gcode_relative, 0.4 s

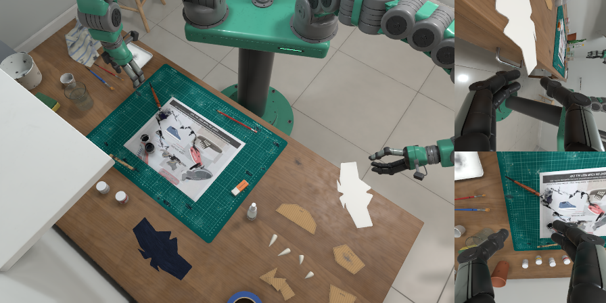R 484 -365 215, 0 0 -100, 45 89 0, 71, tips 0 -45 146, 12 44 147, -12 43 146. L 557 473 36, 11 -88 -47, -17 -48 86, 32, tips 0 25 146, 12 -24 146, -12 -24 147. Camera 1071 79 1039, -42 -9 -90, -18 98 -1

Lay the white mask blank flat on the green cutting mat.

T1 G91 G1 X0.1 Y0.2 Z0.0 A0.0 B0.0 C0.0 S71.2
T2 G91 G1 X4.9 Y-10.4 Z-26.9 A-11.3 B8.7 C13.7 S32.2
